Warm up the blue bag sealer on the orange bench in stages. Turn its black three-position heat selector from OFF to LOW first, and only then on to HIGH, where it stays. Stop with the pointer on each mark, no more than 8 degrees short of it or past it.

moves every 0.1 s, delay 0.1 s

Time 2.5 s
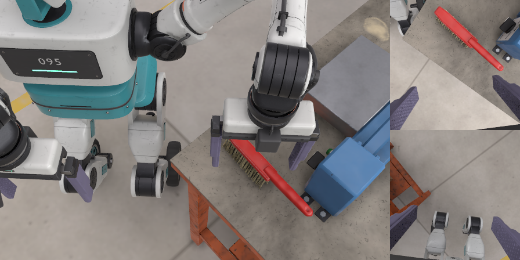C561 R433663306500600500400500505128e374610350 L525660320500600500600500495128e537608392

hold
R500498500 L500498500
R500493500e500493500 L500493500e500493500
R500487500e500486500 L500487500e500486500
R500481500e500481500 L500481500e500481500
R500476500e501480500 L500476500e499479500
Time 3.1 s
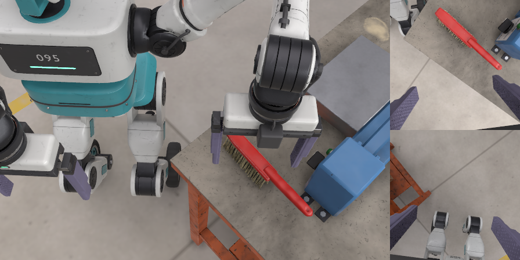C561 R433660306500600500400500505128e374607350 L525657320500600500600500495128e536605392

R500475500e502479501 L500474500e498478499
R500478500e501480501 L500478500e499479500
R500480500e500480500 L500481500e500480500
R500481500e500480500 L500481500e501480500
R500480500e500480500 L500480500e500480500
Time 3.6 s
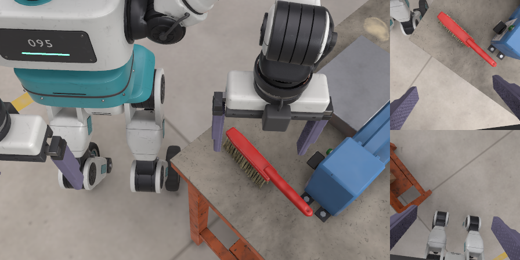C561 R433646306500600500400500505128e375596351 L525643319500600500600500495128e536594392

R500480500e500480500 L500480500e500480500
R500481500e499480500 L500481500e500480500
R500481500e500480500 L500480500e501480500
R500480500e500480500 L500480500e501480500
R500480500e500480500 L500480500e500480500
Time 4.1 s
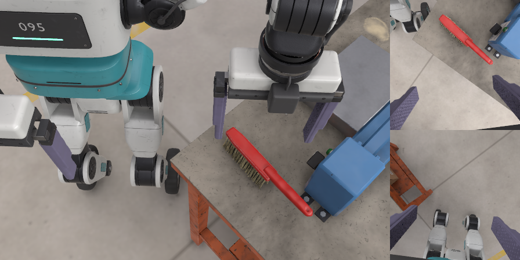C561 R433635306500600500400500505128e375585351 L525632319500600500600500495128e536582392

R500481500e500481500 L500481500e500480500
R500484500e499481499 L500484500e501481501
R500490500e497484499 L500490500e502485501
hold
hold
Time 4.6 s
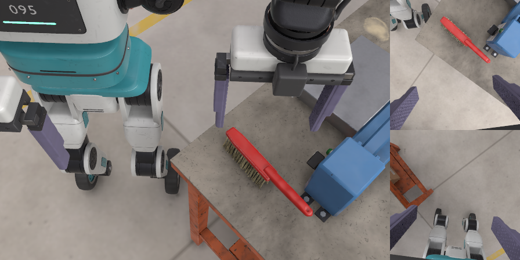C561 R433627306500600500400500505128e374574350 L525624320500600500600500495128e536572392

hold
hold
hold
L505511494496501496495
L512524487491503492491
L516531483489504489500
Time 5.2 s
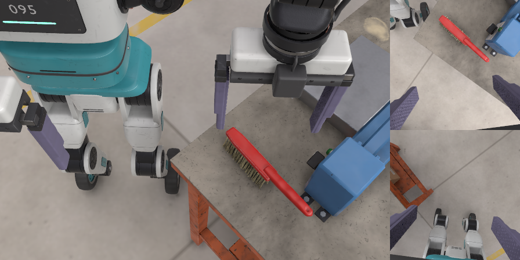C561 R433627306500600500400500505128e374574350 L525625319501600499600499495128e537573393

L518533482488504488495
L517533482487505487500
L517531482487506487495
L517529483488507487500
L516528485489507487495
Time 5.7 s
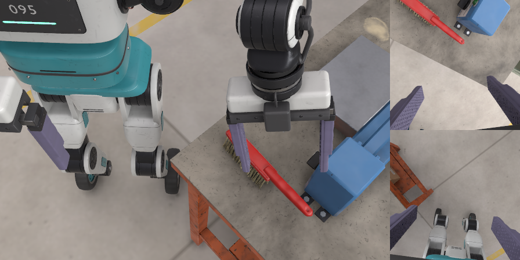C561 R433627306500600500400500505128e374574350 L535644309524594474596473489109e543579397

L515527486489507487500e506507505
L514525487489508488495e505507504
L513523489489509488500
L512522490489509488496
L511520491489510488500
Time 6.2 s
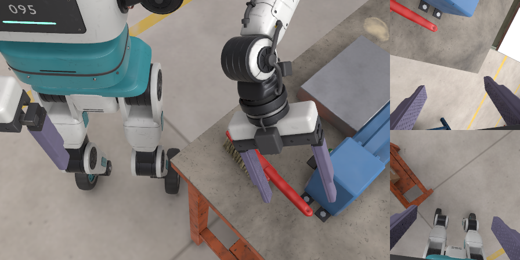C561 R433627306500600500400500505128e374574350 L543659301539578451584448484099e547584399

L510518493490510487495
L508516495491511488500
L507514497491511488500
L506512500491512488500
L505511502491513488500
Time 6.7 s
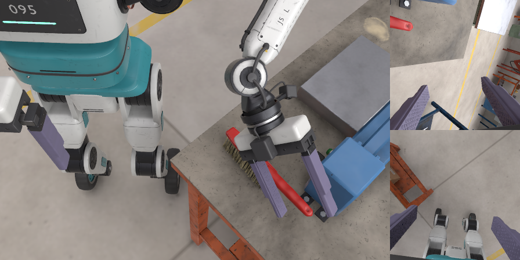C561 R433627306500600500400500505128e374574350 L548668298543560432568429480090e552593401

L504509505492513489500
L501508508494513489500
L501506513495513489500
L500505517495514489500
L499504523496514488500e495491512
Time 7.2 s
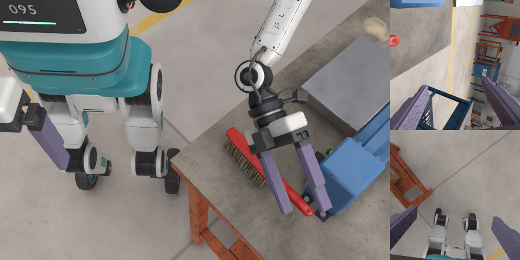C561 R433627306500600500400500505128e374574350 L549674302533539414544413477090e553596407

L498504530499514488500e491486512
L499505538502513487500
L502507544504512486500
L505511548506508486500
L509515549507504486500
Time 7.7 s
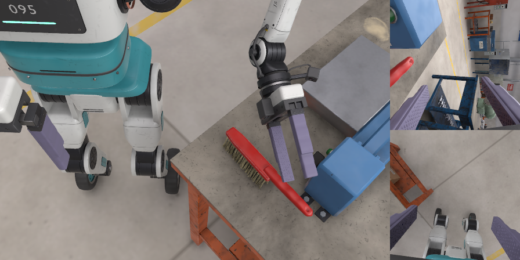C561 R433627306500600500400500505128e374574350 L549677321519533407515406470090e548588415

L514519548508500485500
L518523546509497485500
L520526541509494485500
L522527536508493485500
L519523528506494487500
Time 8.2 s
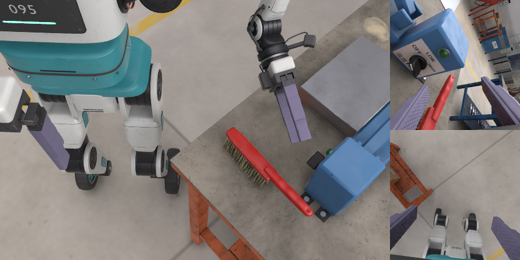C561 R433627306500600500400500505128e374574350 L557688347530540414491411455090e547587414

L515517520504495490500
L508509510503496495500
hold
L500500500
hold
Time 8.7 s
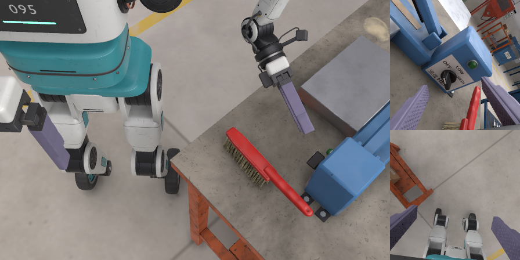C561 R433627306500600500400500505128e374574350 L563696356543541419482417448090e552595412

L501502499500499499460
L502510491500495498460
L504519484501491498460
L507523480502489498500
L509521480502489498460
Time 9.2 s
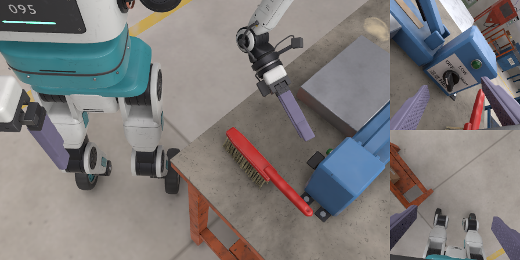C561 R433627306500600500400500505128e374574350 L564700352549540423484417446079e555602410

L509516484501491498470
L508511488501494498500
L507507491501496499500
L504503494
L502501498
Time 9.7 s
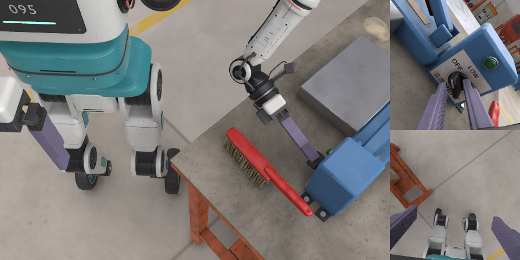C561 R433627306500600500400500505128e374574350 L569709344561540432489419443028e558615405

hold
hold
L500500500500500500472
hold
hold
hold
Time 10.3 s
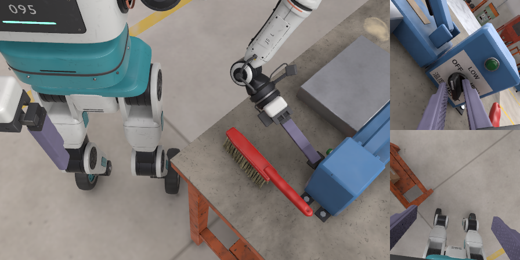C561 R433627306500600500400500505128e374574350 L570709343561540432489419442015e558615405

hold
hold
L500500500508504492500
L500500500516510483500
L500500499523514477500
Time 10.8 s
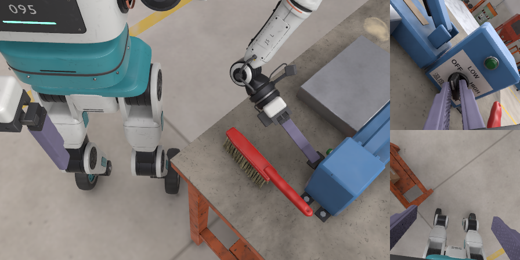C561 R433627306500600500400500505128e374574350 L570709344562539432483422440015e559615405

L501500499527517472500
L501500499528519470500
L502500498528518471500
L502501498523514476500
L502501498516510483500
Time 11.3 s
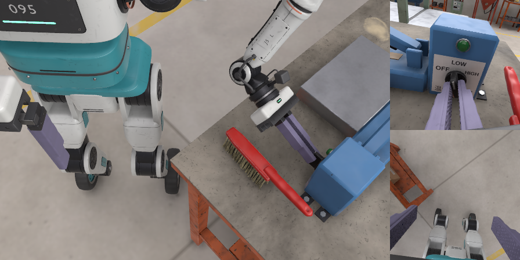C561 R433627306500600500400500505128e374574350 L569709344561540432434478428011e559614403

L502501498509505491500
hold
hold
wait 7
L502501498502501499500
L502501498509506491500
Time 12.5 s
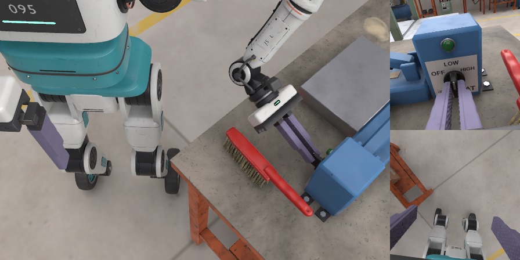C561 R433627306500600500400500505128e374574350 L569709344562540432426500433011e559614402

L502501498517512482500
L502501498524517475500
L502501499528520471500
L502501499528521470500
L502500498527520472500
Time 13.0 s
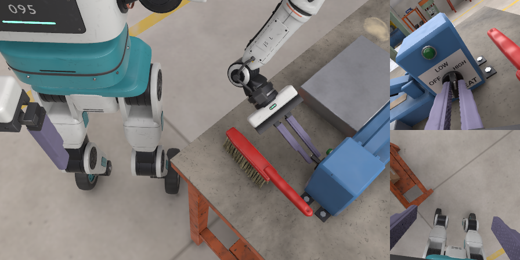C561 R433627306500600500400500505128e374574350 L569709344563541434424547456013e559614401

L502500498521517477500
L501500498515512484500
L501500498508507492500
hold
L501500499502503500500
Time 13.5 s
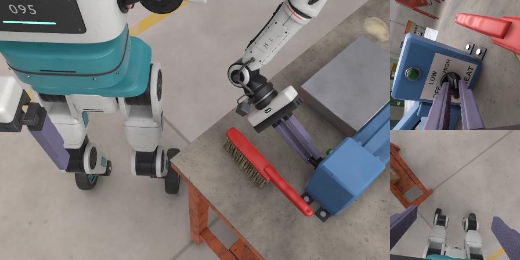C561 R433627306500600500400500505128e374574350 L569709344563540433441581493014e559615400

hold
hold
L500500500500500500500
hold
hold
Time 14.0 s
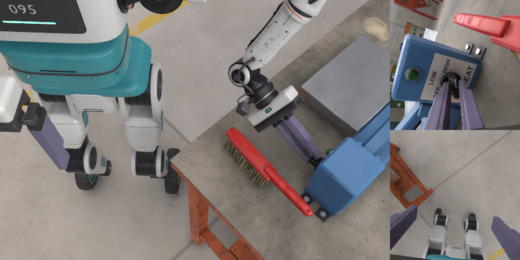C561 R433627306500600500400500505128e374574350 L569709344563540433442581494014e559615399

hold
L500500500500500501514
hold
hold
L500500500501501500500
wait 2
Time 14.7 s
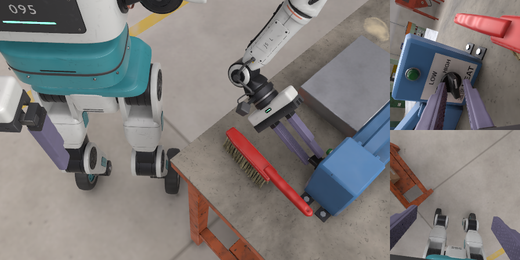C561 R433627306500600500400500505128e374574350 L569709344563540433442581494028e559615400

L500500500500500501506
L497498503501501501500
L493495507501502500530
L489488515499505501500
L486481521498509503540
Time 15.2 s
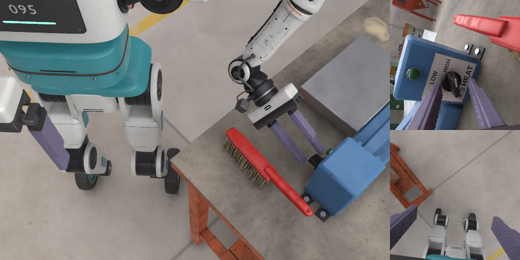C561 R433627306500600500400500505128e374574350 L568708345561541432441581496056e558613400

L487475524497512504540
L489471525497514504540
L494470522497513504524
L498473517497511504500
L500483510498507503500
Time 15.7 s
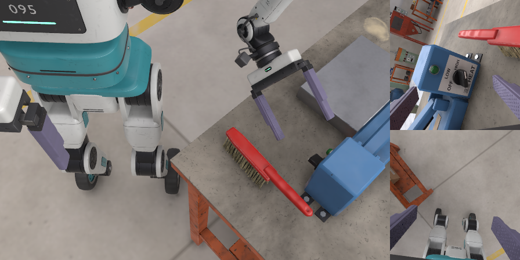C561 R433627306500600500400500505128e374574350 L562694358542541419436576505128e553594400

L500494504
hold
hold
hold
hold
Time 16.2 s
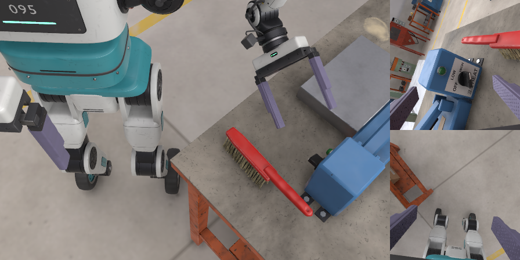C561 R433627306500600500400500505128e374574350 L562690361536541416434575508128e550590399

L501500499
L502500499
hold
hold
hold
hold
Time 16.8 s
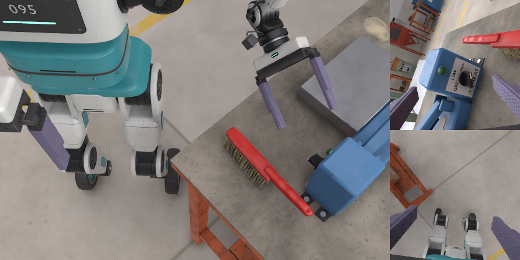C561 R433627306500600500400500505128e374574350 L562690360536541416434575508128e550590400

hold
hold
hold
hold
hold
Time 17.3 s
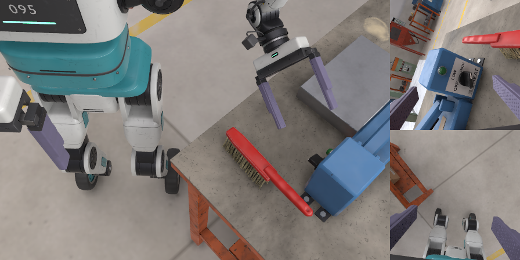C561 R433627306500600500400500505128e374574350 L562690360536541416434575508128e550590400

done
